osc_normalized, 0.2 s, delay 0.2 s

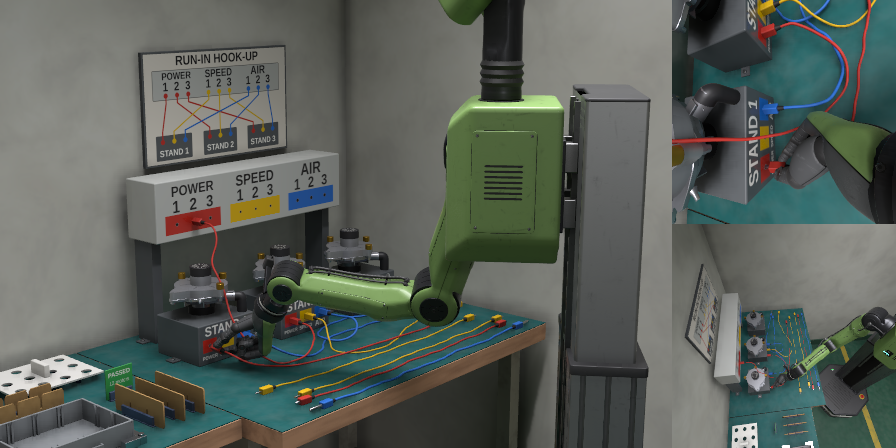R 584 -348 42, 91 1 -41, -35 -49 -80, 1, tips 14 36 124, 16 58 126, 7 45 63, -10 44 56. Base. Camera 72 1637 733, 14 -97 -21, -99 -14 -1

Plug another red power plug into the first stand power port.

[0.019, -0.009, 0.010, 0.016, 0.036, -0.030, 0.99, 0.014, 0.087, -0.069, 0.022, -0.084, -0.075, 0.000, 0.000, 0.000, 0.000, -0.007, 0.000, 0.000, 0.000, 0.000]
